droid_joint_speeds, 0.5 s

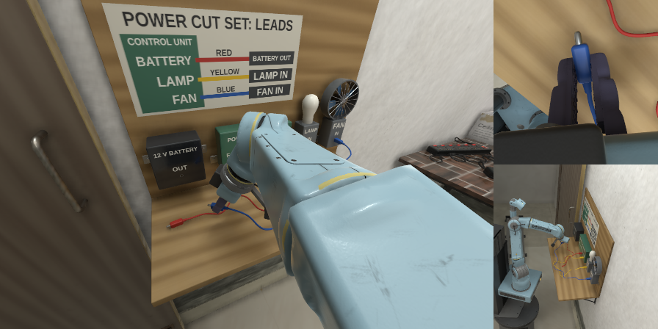R joints 41 -20 54 113 21 83 -99, 331 252 960, 11 46 -88, 97 -23 0, 12. Torso joints 249. Base. Head 1 32. Camera 29 186 1259, 85 1 -53, 1 -100 0

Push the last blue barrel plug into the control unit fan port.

[0.20, 0.00, 0.15, -0.15, -0.12, -0.40, 1.20, 1.00, 0.000, 0.000, 0.000, 0.000, 0.00, 0.00]
